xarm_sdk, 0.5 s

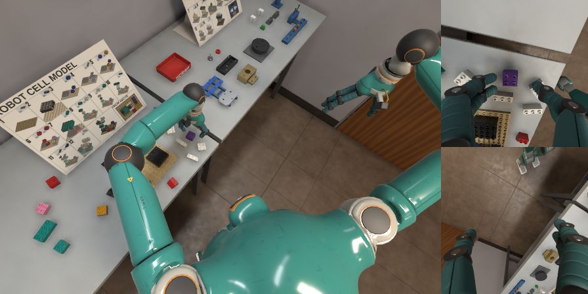R 333 -383 344, 1 0 -100, 40 92 0, 126, tips 0 -75 146, 12 74 147, -12 74 147. L 542 52 55, 0 0 -100, -72 -69 0, 59, tips 0 39 145, 12 -37 147, -12 -37 147. Base. Camera 96 189 875, 38 -24 -89, -32 -94 12
right.set_servo_cartesian([333.4, -383.1, 344.0, 179.8, 0.5, 156.3])
right.set_gripper_position(850)
right.move_thumb(0.0, -74.9, 145.6)
right.move_index(11.5, 73.6, 146.7)
right.move_middle(-11.5, 73.6, 146.7)
left.set_servo_cartesian([542.1, 51.7, 55.4, 179.9, 0.0, -46.1])
left.set_gripper_position(398)
left.move_thumb(0.0, 39.0, 145.3)
left.move_index(11.5, -37.4, 146.7)
left.move_middle(-11.5, -37.1, 146.7)
base.move(0.0, 0.0, 0.0)

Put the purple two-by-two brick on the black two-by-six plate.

right.set_servo_cartesian([333.4, -383.0, 344.0, 179.8, 0.5, 156.3])
left.set_servo_cartesian([546.3, 61.0, 23.2, 180.6, 0.0, -46.0])
left.set_gripper_position(274)
left.move_thumb(0.0, 29.2, 145.4)
left.move_index(11.5, -27.8, 146.8)
left.move_middle(-11.5, -27.5, 146.8)
